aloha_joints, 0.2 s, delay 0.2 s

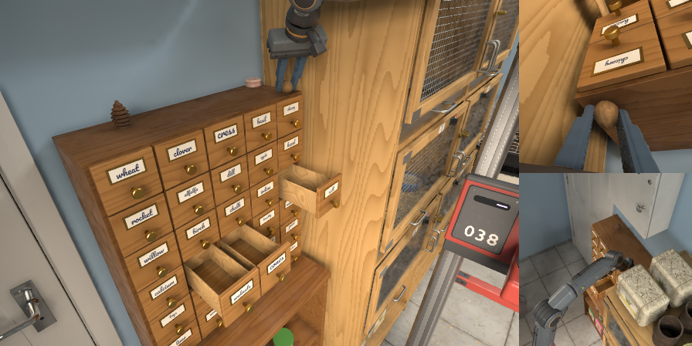R joints 75 10 85 -29 61 55, 67 -655 1400, -31 -51 -80, 85 -52 0, 31. Torso joints 726. Camera 686 -119 1579, -60 -64 -48, -71 70 -6
[1.314, 0.170, 1.485, -0.514, 1.072, 0.961, 0.24, 0.726]

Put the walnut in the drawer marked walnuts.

[1.309, 0.147, 1.452, -0.493, 1.102, 0.828, 0.00, 0.726]
